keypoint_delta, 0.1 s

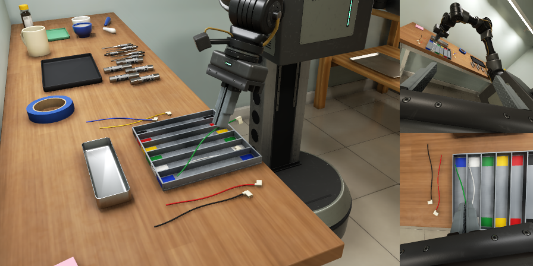R 28 343 627, -31 92 -23, -58 1 82, 2. L 580 166 906, -99 7 -11, -12 -36 92, 110. Camera 436, -2 51 86, 100 4 0

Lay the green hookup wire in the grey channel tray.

R491501523492501511495500522 L500500500
